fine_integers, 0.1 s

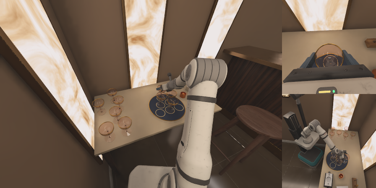R 744 -7 130, 67 34 -66, 46 -89 0, 89. Base. Head 3 40. Camera 10 154 662, 77 3 -64, 4 -100 0
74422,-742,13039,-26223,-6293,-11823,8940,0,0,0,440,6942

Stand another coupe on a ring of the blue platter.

74439,-743,12207,-26201,-6308,-11832,8391,4,0,1,439,6939
